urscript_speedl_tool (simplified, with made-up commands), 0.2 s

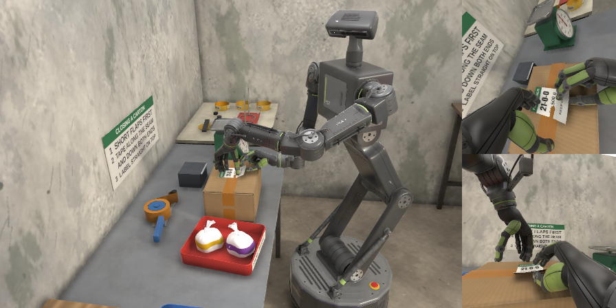R 20 807 1460, -82 49 -30, -57 -65 49, 14, tips 15 43 122, 26 70 126, 6 75 124, -10 43 56, -22 41 51. L -41 784 1413, 11 98 -17, 54 -20 -82, 75, tips 15 -2 124, 21 -92 126, 4 -92 125, -12 -93 122, -28 -94 107. Base. Camera 959, -2 45 89, 100 5 0

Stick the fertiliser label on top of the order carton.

right: speedl(in_tool([0.000, 0.000, 0.000, 0.00, 0.00, 0.00]), a=5)
right: rq_move(217)
right: set_thumb([0.000, 0.000, 0.000])
right: set_index([0.000, 0.000, 0.000])
right: set_middle([0.000, 0.000, 0.000])
right: set_ring([0.000, 0.000, 0.000])
right: set_little([0.000, 0.000, 0.000])
left: speedl(in_tool([0.000, 0.000, 0.000, 0.00, 0.00, 0.00]), a=5)
left: rq_move(55)
left: set_thumb([0.000, 0.000, 0.000])
left: set_index([0.000, 0.000, 0.000])
left: set_middle([0.000, 0.000, 0.000])
left: set_ring([0.000, 0.000, 0.000])
left: set_little([0.000, 0.000, 0.000])
set_base([0.000, 0.000, 0.00])
